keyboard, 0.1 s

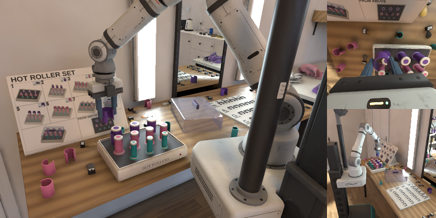R -193 370 765, -1 100 0, 78 0 63, 44. Base. Camera 533, 1 41 91, 100 -3 0

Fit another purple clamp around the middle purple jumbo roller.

> d21 r1 w6 e4 x10
